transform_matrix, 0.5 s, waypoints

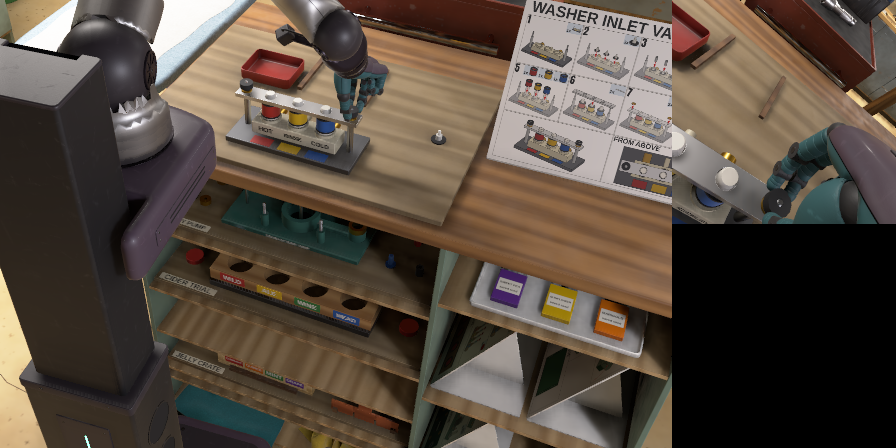R 483 -203 1002, -1 -1 -100, 99 -11 -1, 16, tips 15 28 124, 24 59 125, 5 59 125, -10 43 56, -22 42 51. Base. Camera -699 -502 1856, 71 19 -68, 29 -96 3
matrix: 0.112 0.994 -0.008 0.483 0.994 -0.113 -0.010 -0.203 -0.010 -0.007 -1.000 1.002; gripper: 0.016; thumb: 0.015 0.028 0.124; index: 0.024 0.059 0.125; middle: 0.005 0.059 0.125; ring: -0.010 0.043 0.056; little: -0.022 0.042 0.051
base: 0.000 0.000 0.000

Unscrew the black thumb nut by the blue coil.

matrix: -0.924 0.383 0.002 0.481 0.383 0.924 -0.001 -0.204 -0.002 -0.001 -1.000 1.003; gripper: 0.001; thumb: 0.015 0.045 0.119; index: 0.023 0.051 0.122; middle: 0.005 0.052 0.122; ring: -0.010 0.043 0.055; little: -0.021 0.042 0.051
